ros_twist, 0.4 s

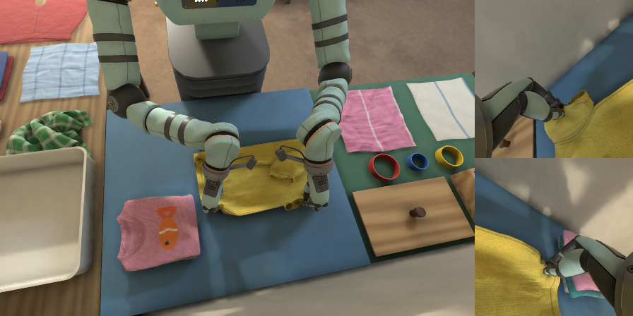R 550 -81 36, 8 0 -100, 87 -49 7, 0, tips 13 33 106, 17 43 106, 4 41 106. L 588 159 81, 8 0 -100, -99 -15 -8, 0, tips 13 -31 105, 20 -40 105, 4 -40 106. Base. Camera 681 -76 681, -37 11 -92, 16 98 6

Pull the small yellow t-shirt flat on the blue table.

right_twist: {linear: {x: -0.022, y: -0.002, z: 0.012}, angular: {x: -0.04, y: -0.12, z: 0.39}}
right_gripper: {position: 0.001}
right_thumb: {thumb_x: 0.000, thumb_y: 0.000, thumb_z: 0.000}
right_index: {index_x: 0.000, index_y: 0.000, index_z: 0.000}
right_middle: {middle_x: 0.000, middle_y: 0.000, middle_z: 0.000}
left_twist: {linear: {x: -0.065, y: 0.000, z: 0.024}, angular: {x: 0.00, y: -0.11, z: -0.16}}
left_gripper: {position: 0.000}
left_thumb: {thumb_x: 0.000, thumb_y: 0.000, thumb_z: 0.000}
left_index: {index_x: 0.000, index_y: 0.000, index_z: 0.000}
left_middle: {middle_x: 0.000, middle_y: 0.000, middle_z: 0.000}
cmd_vel: {linear: {x: 0.000, y: 0.000}, angular: {z: 0.000}}
